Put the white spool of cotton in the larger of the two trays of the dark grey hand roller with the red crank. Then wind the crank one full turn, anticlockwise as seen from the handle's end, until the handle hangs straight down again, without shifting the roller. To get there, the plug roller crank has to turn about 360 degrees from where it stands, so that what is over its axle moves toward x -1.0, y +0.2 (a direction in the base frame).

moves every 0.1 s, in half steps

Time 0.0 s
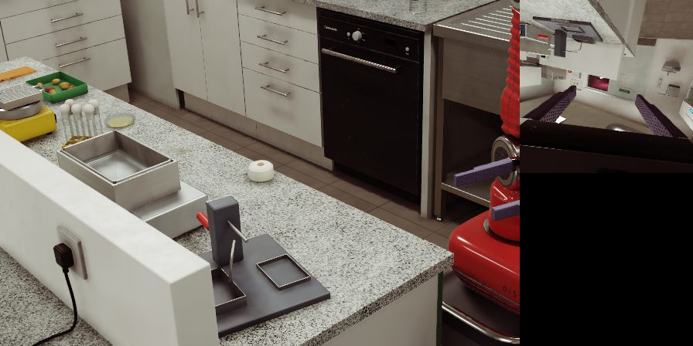C526 R589686588404508473527501404128

R500498500
R489500510500504500500
R474502526499510497500
R456504543499516494500
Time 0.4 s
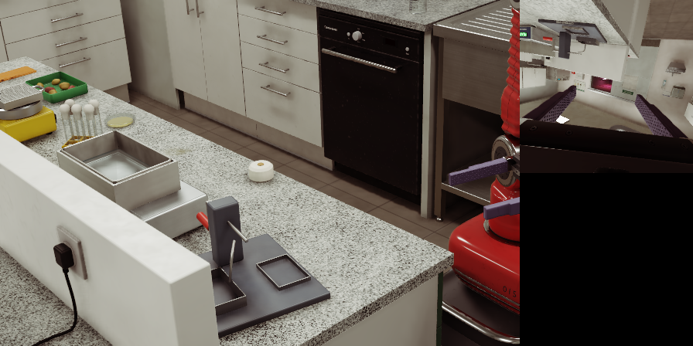C526 R585687592403509477523500403128

R443506556495524490500
R439508559494530484500
R443510556491530480500
R450510553487530480500
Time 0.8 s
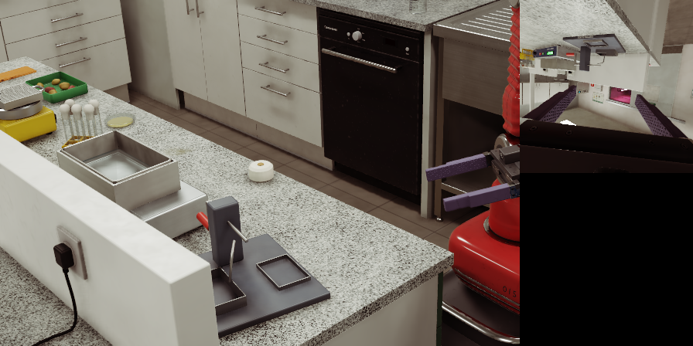C526 R573689604402520497502493400128

R456510550484530480500
R460510548482530479500
R461510546482530479500
R463508547482530479500
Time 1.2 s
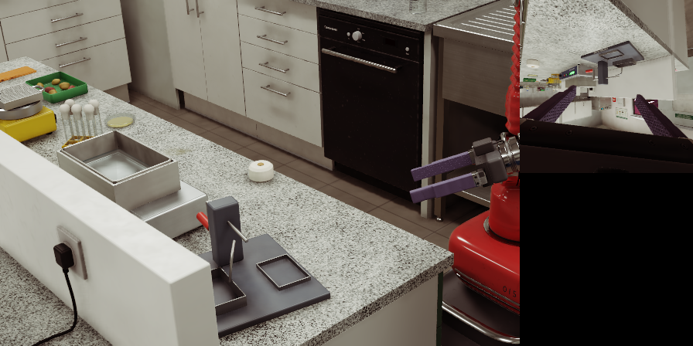C526 R564692614407535514478482404128

R465508549481530481500
R465508549480530483500
R466510547481530485500
R469510549481530485500
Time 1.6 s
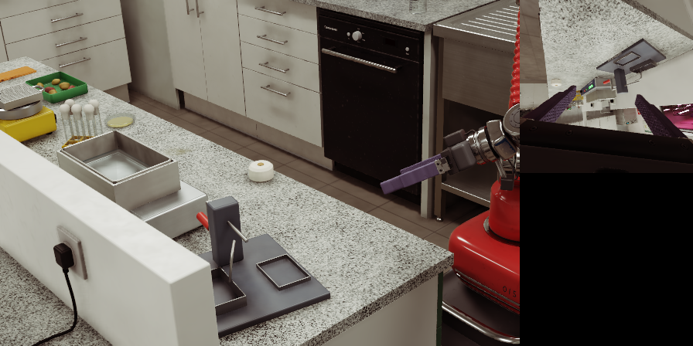C526 R556694624417549528455473415128

R470508547479530484500
R471508550478530486500
R472508548477530488462
R472508548479530489500
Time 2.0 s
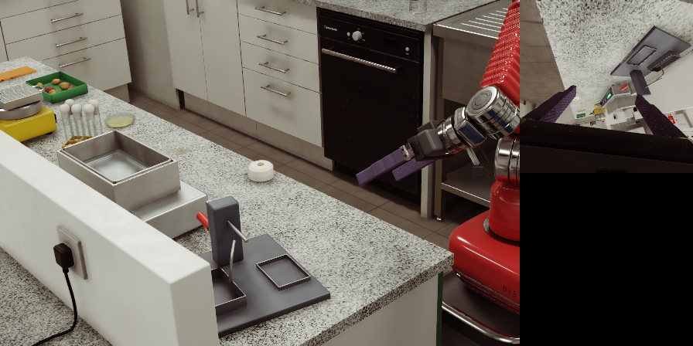C526 R550696634430563535435466432128

R473508549479530489500
R473508549478530491500
R475506551477530492500
R475506551477530492500
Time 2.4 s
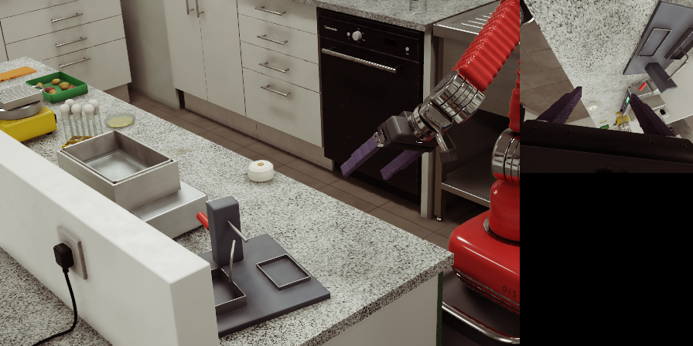C526 R544698644444574538420462454099

R478508550477532495500
R478508550477532495500
R477506552476530497500
R478506553476530497500
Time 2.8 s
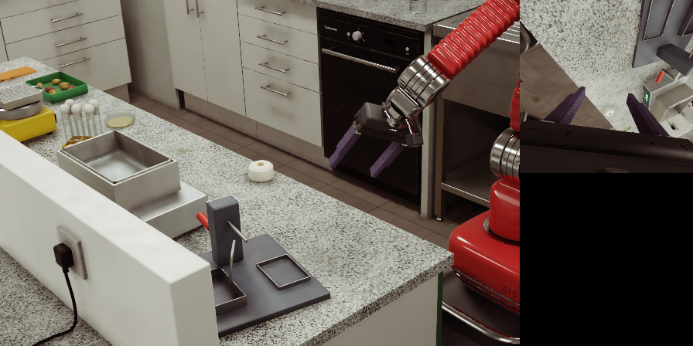C526 R539700655455582535411459481090

R478506553477532499500
R478506553477532499500
R480506554477530499500
R480506554477530502500
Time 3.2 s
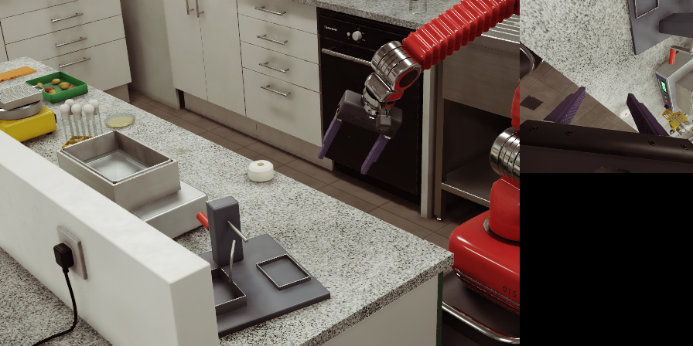C526 R535702666463588529409459509090

R480506554477532502500
R480506554476532504500
R480506551478532505500
R480504551480530506500
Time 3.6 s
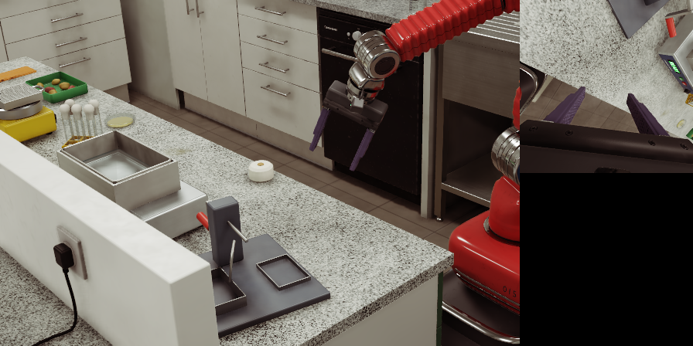C526 R531703676467592523415461534090

R477504554480530506500
R478506557480530506500
R475506558479530508500
R475506558479530508500
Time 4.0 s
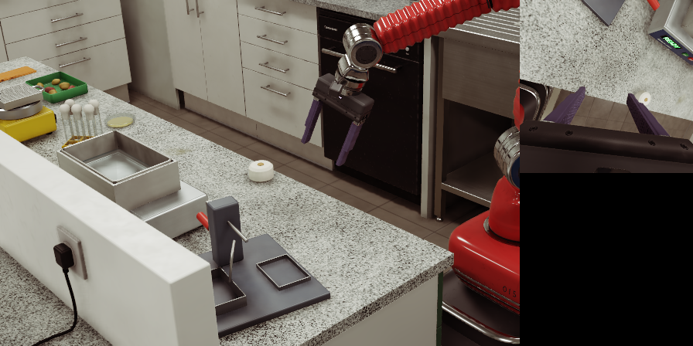C526 R525705689467593514428465561090

R473506558479532508500
R473508558479532510500
R471508560479532510500
R470510562479530510500
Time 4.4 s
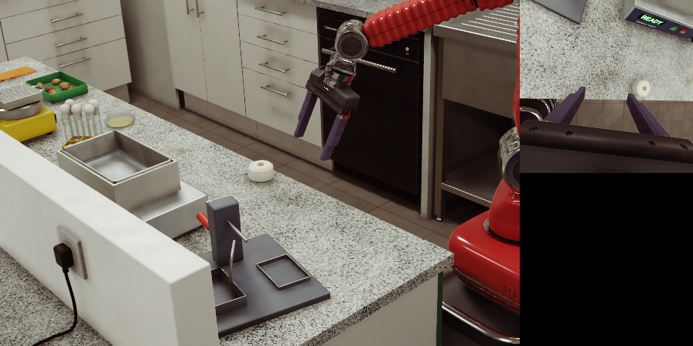C526 R519707702463593507447473580090

R469510561481530512500
R468510562481532512500
R467512564481532512500
R464516565481532512500
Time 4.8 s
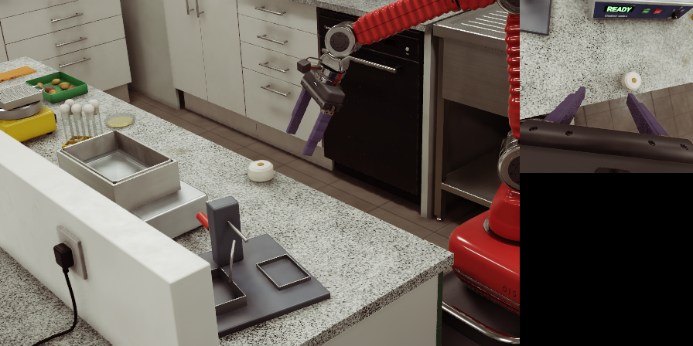C526 R512710715457590502469483594090

R462516564481532514500
R472512548486524510500
R488506523
hold
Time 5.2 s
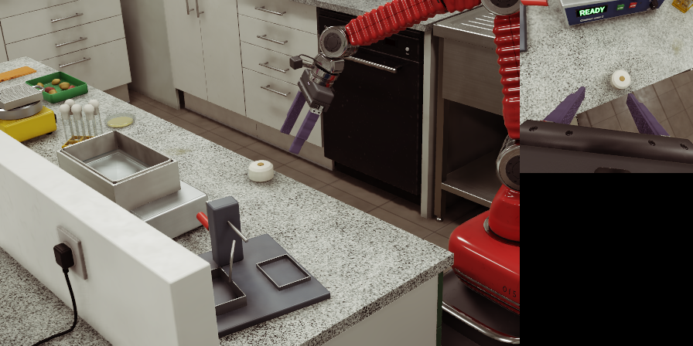C526 R507713723452588501483490598090

hold
hold
hold
R501496498
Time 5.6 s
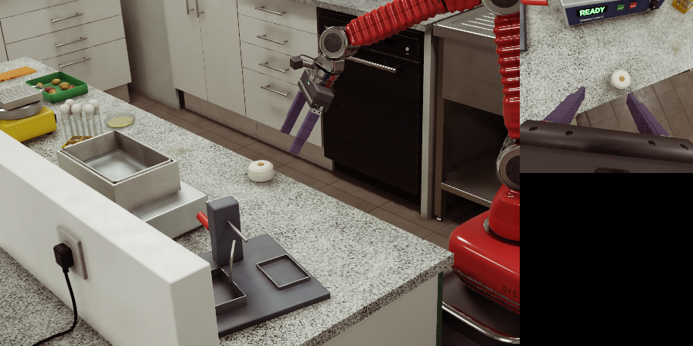C526 R507712723452588501483489598090

R501494498
hold
hold
R497500505499502502500
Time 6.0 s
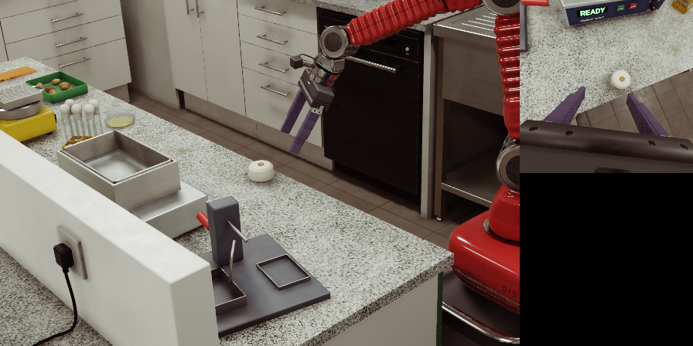C526 R507712723452588501483489598090

R482514529492512505500
R464528553486520508500
R454540558485520505500
R456544548489516502500
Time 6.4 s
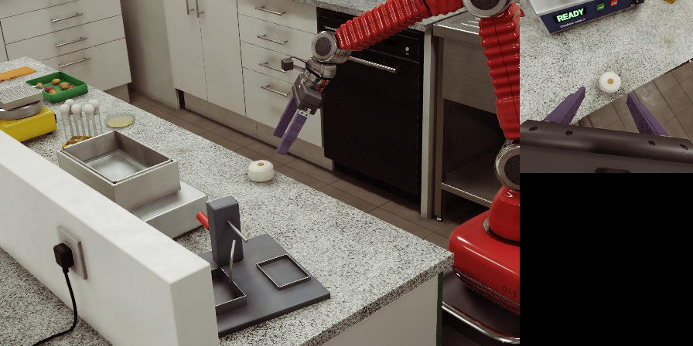C526 R499719733449586500495498600090

R466540528494508498500
R478530512
R489514502
R497502501500500500500
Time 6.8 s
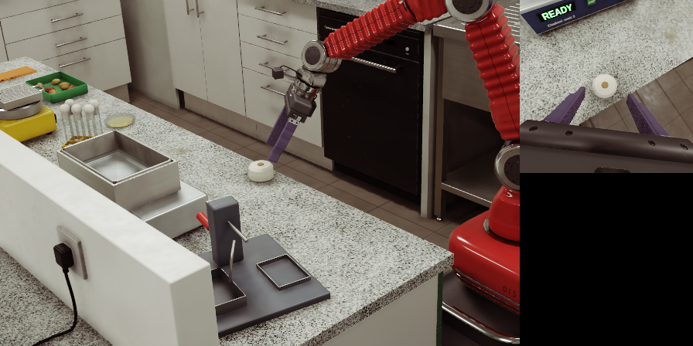C526 R495724735450587499497500600090

hold
hold
R489516498
R477532495
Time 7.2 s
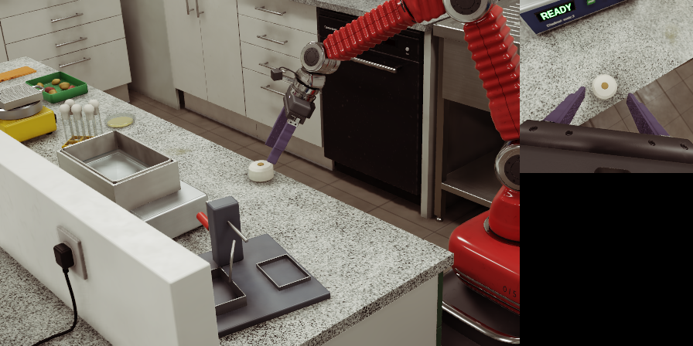C526 R494727735450587499497500600090

R467544493
R467542493500502500486
R473536495
R481524497
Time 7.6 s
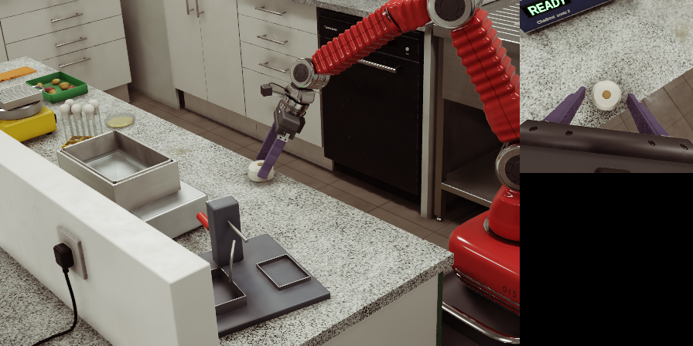C526 R487735734451587499498500600086

R491512499
hold
hold
R500498500499500502473
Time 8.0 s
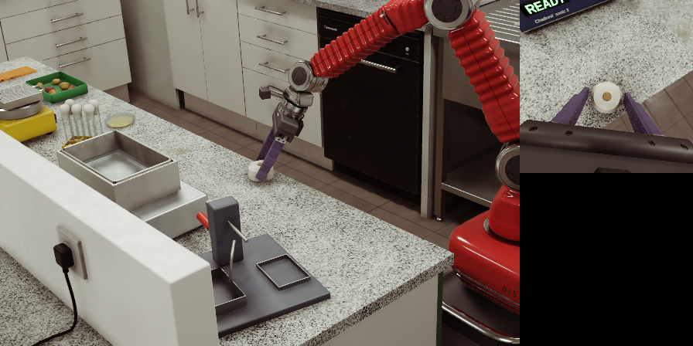C526 R486736734450587499498500600071

hold
R500498500500500500500
hold
hold
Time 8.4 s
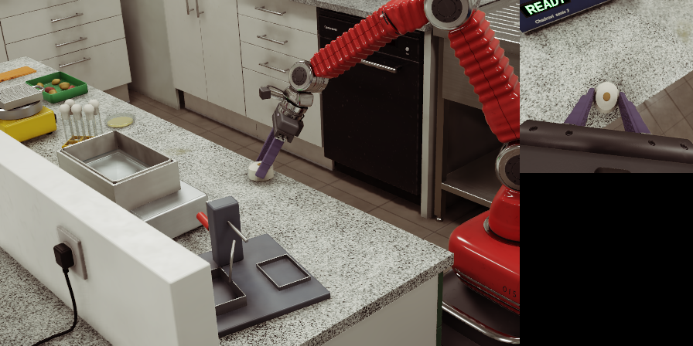C526 R486736734450587499498500600051

hold
hold
R502476501500500500493
R500450500
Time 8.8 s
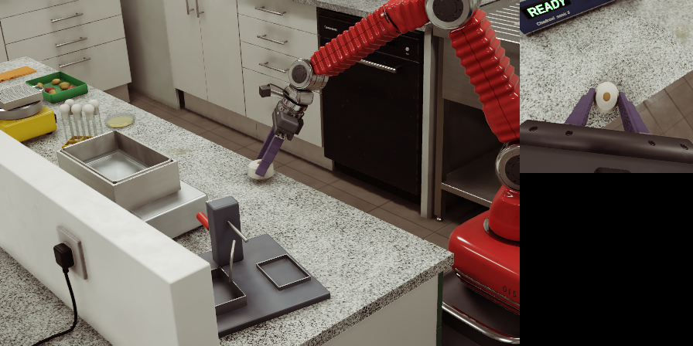C526 R487733734450587499498500600050

R499422494
R495404482500498500504
R493394462
R490400444500494500500
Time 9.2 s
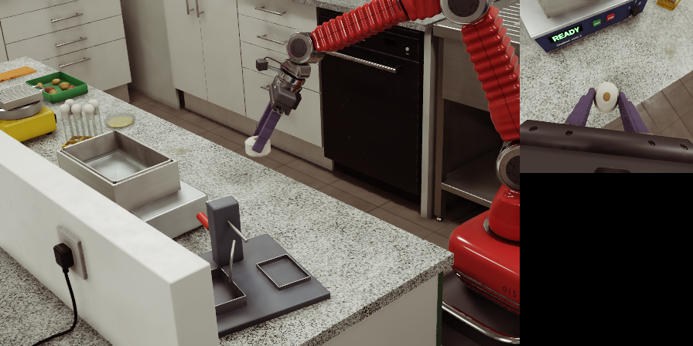C526 R486716730450587499497500600050

R487414428500490500500
R484426414500488500500
R481438403500488500500
R481450396500488500508
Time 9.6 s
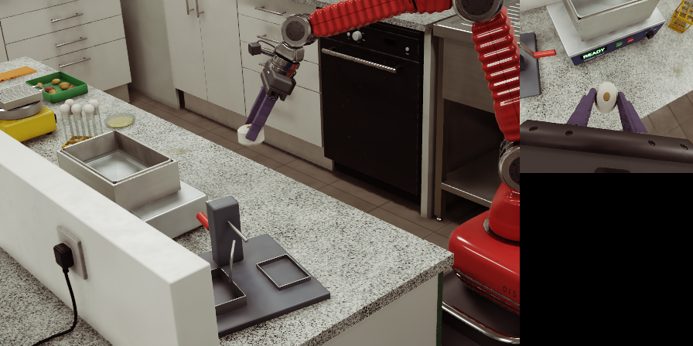C526 R482699709451587495489499599046

R481462391499488502500
R481470388497488501500
R479478387497488501500
R477482386500486500500
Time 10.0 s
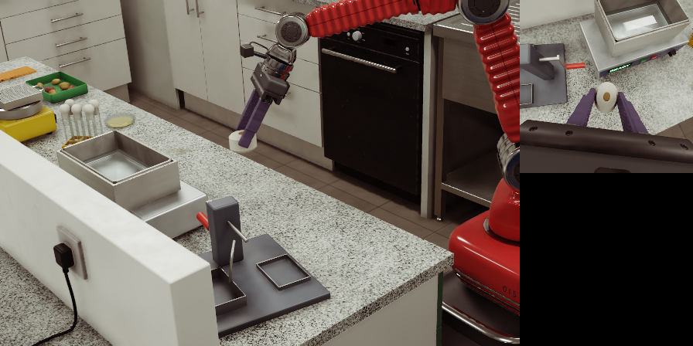C526 R479694688451587491481500598047

R477486386500486500500
R480490386497488501500
R480490386497488501500
R480488386499488502500
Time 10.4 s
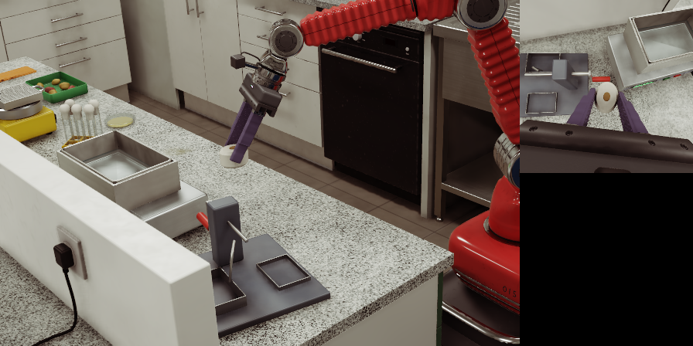C526 R474692664452587486472500596047

R478490385500488500500
R480488386500488500500
R480490386497486501500
R480488386499486502500
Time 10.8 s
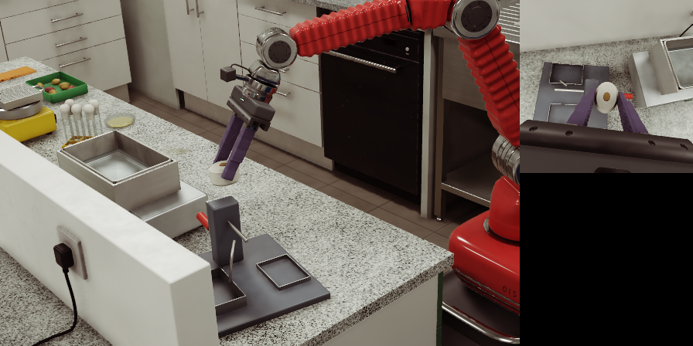C526 R470690637454587482463500593047

R480490386499488502500
R480494386499490502500
R479502387497492501500
R479518392
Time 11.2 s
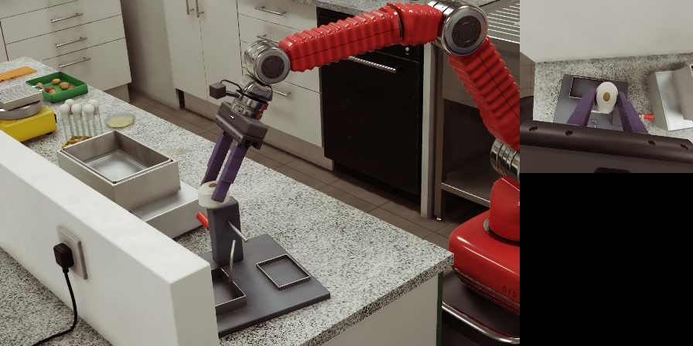C526 R465690612455587479457500590047

R483542404500498500500
R485562419
R490574444
R496572469
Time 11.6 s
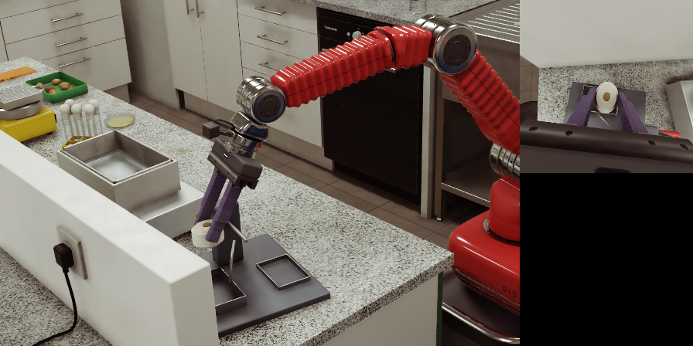C526 R462704597455587479456499590047

R500556488
R500538496
R500518500
hold
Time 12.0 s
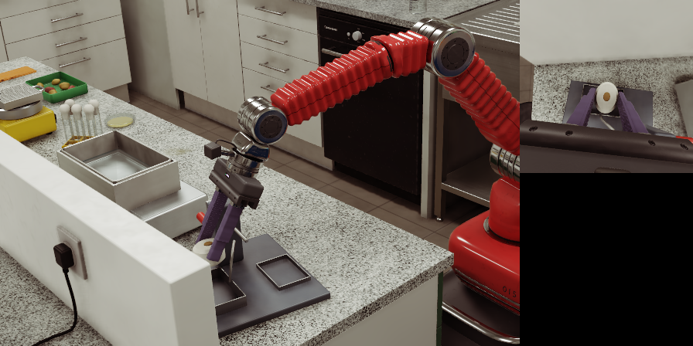C526 R462712596455587479456500590047

hold
hold
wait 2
R501496503
hold
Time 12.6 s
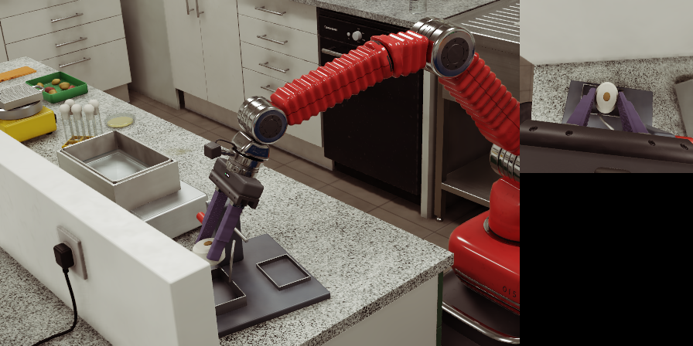C526 R462712596455587479456500590047

R502496501
hold
hold
R503516499
R504538498
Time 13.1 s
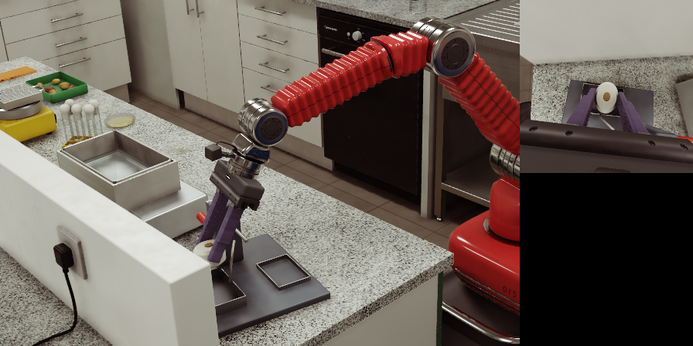C526 R463714596455587479456500590047

R505560496
R505568496
R504564498
R501548498
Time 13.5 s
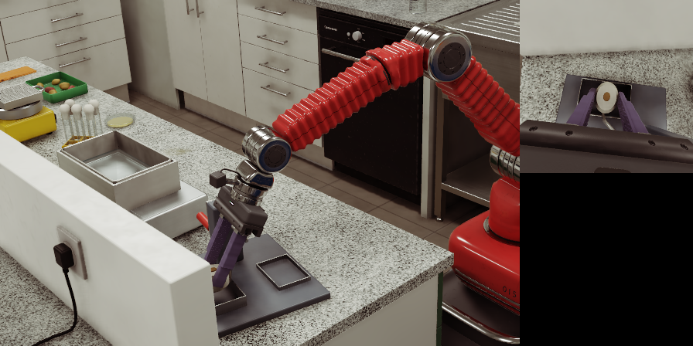C526 R463728595455586478456500590047

R504534500
R503522502500498500529
R503512502
R503504502499500497500
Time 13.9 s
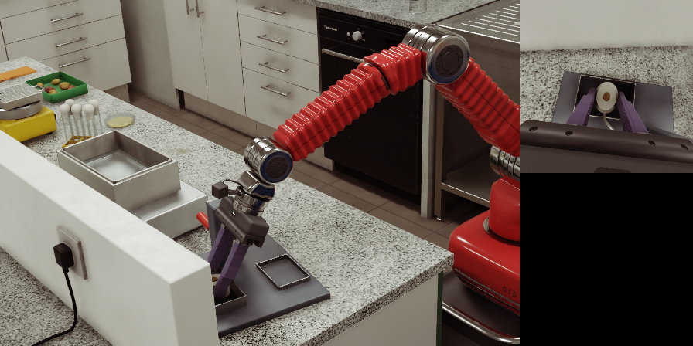C526 R463732595454586478456500590051

hold
hold
hold
hold
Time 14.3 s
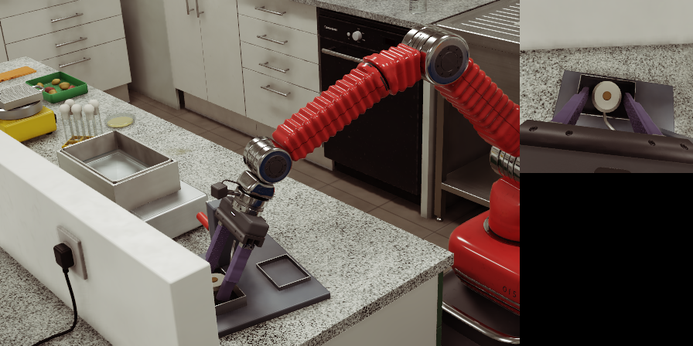C526 R463732595455587478456500590076

hold
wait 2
R499476502
R499452502
R501422503
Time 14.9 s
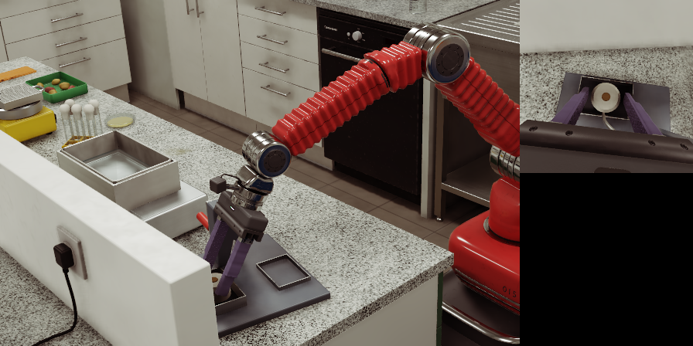C526 R463728596455587478456500590076

R501404503500504500500
R502400508495512497500
R503412514490522494500
R503422521486530491500
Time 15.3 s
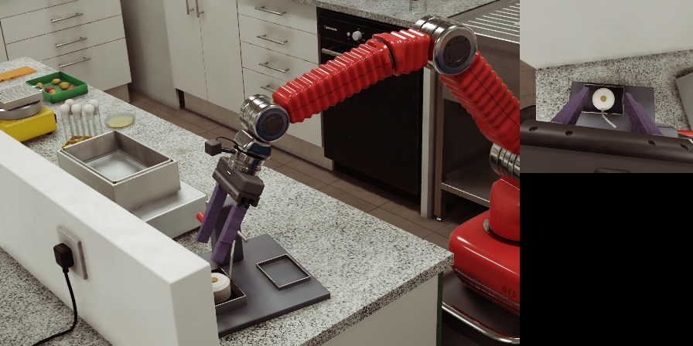C526 R463709597455587478464505593076

R503432525486534491468
R505442534485536490500
R505446544484536492500
R507456552484534492500
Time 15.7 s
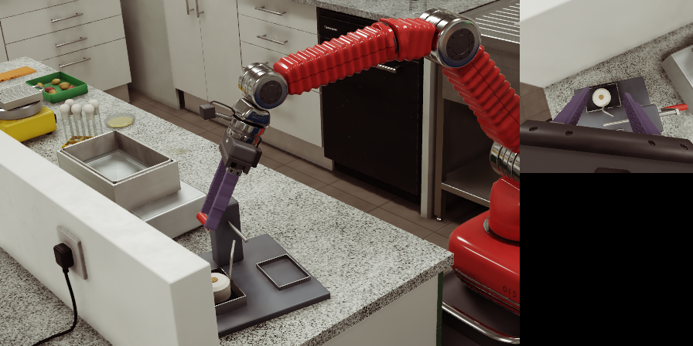C526 R464696604456587480489517598069

R510466559485534490500
R510478563485534490500
R510486566485534490500
R509496567486534491500
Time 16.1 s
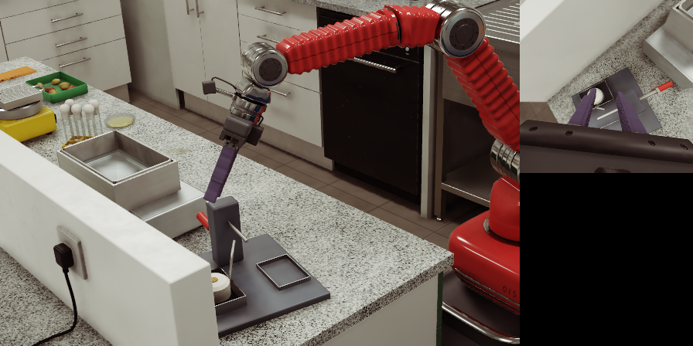C526 R466691617457588480515528595044

R509500567485536490500
R509502567485536490500
R511504569485534490500
R510506566485534490500
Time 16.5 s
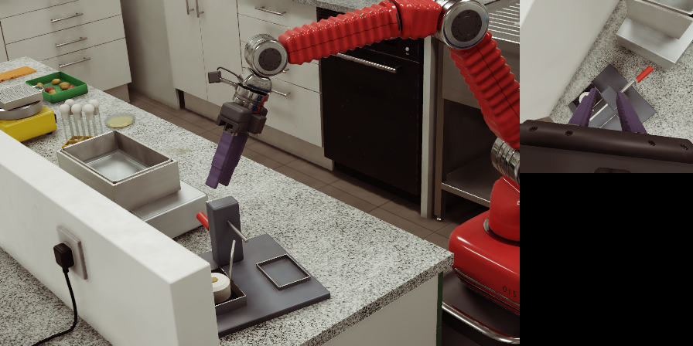C526 R468692631458589481540537584044

R509508567486534489500
R508510566488534490500
R506516565486536491500
R502526560485536490500
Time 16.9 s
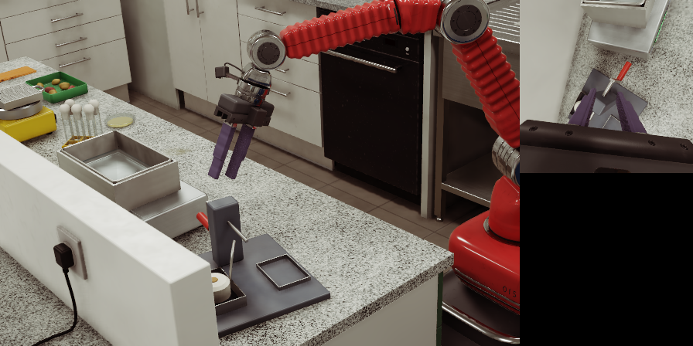C526 R469695645460590482563541566044

R497534557485534490500
R489548547486534491500
R484558537488530493500
R478568519492520495500
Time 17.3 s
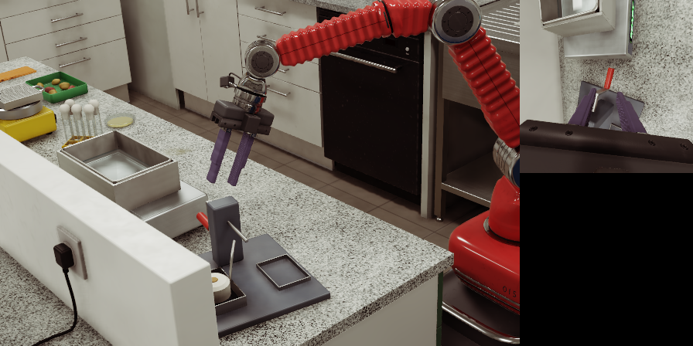C526 R467705655462591482579542544044

R475568506495510497500
R479554499
R486534496
R493514496
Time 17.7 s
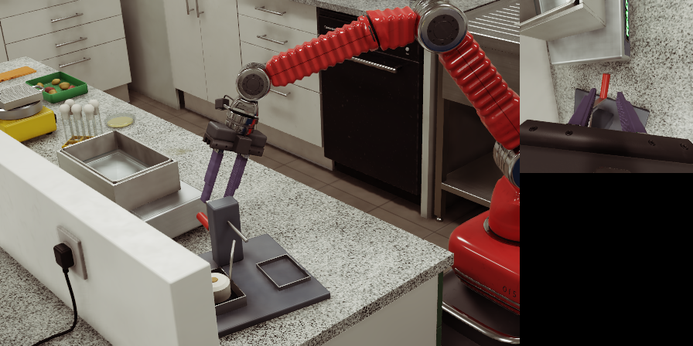C526 R463717656463591481582542540044

hold
R500498500
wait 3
R494510498
R487524494
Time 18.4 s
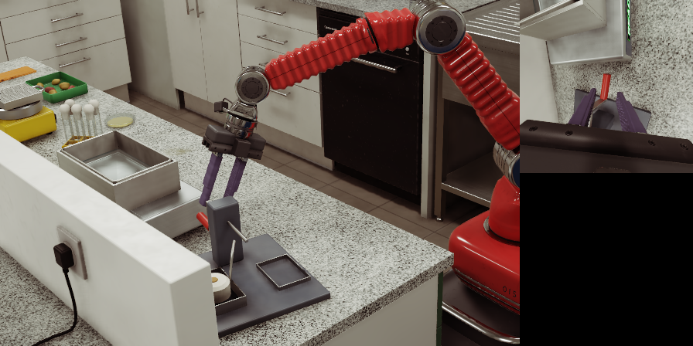C526 R462718655462591481582542540044

R480540490
R477546488499500502492
R479546489
R484536492500500500484
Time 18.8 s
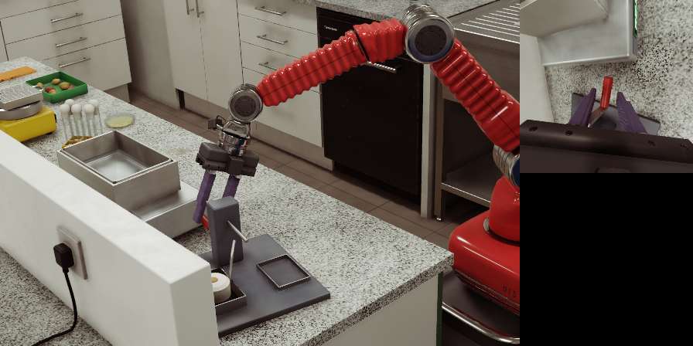C526 R458728653462591481581542540044

R487528494
R490520496
hold
R498500499
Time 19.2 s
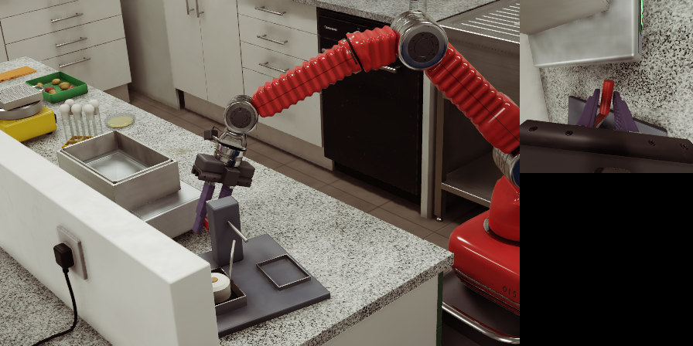C526 R455733652463591481582542540028

hold
R500498500500500500491
R502496501
hold
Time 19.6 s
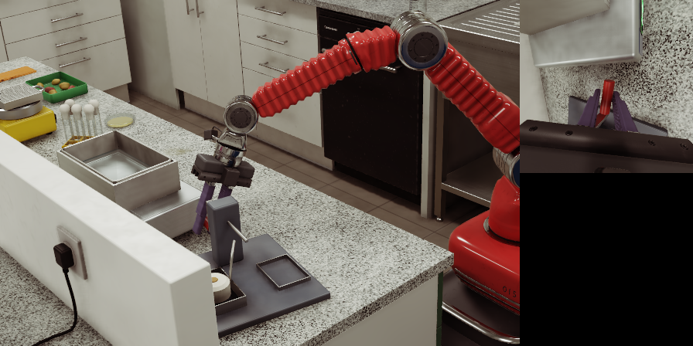C526 R455733652463591481582542540021

hold
R500498500500500500497
hold
R497498498
R487502494500500500496
R484504492500500500508
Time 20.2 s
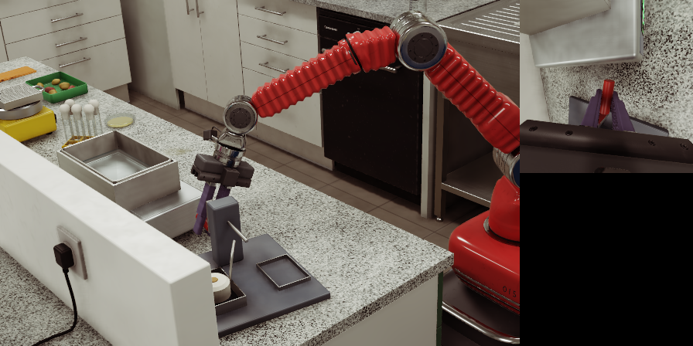C526 R454733652462591481582542540019

hold
hold
hold
hold
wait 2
